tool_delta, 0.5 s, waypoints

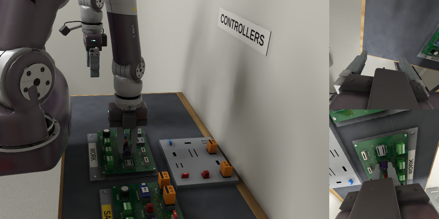R -69 495 787, 0 100 -1, -97 0 -22, 22. L -216 393 1106, -1 100 0, 29 0 -96, 94. Base. Camera 540, 3 43 90, 100 -7 0

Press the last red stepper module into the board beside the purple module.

R517473470500500500500 L500500500500500500500 B500500500
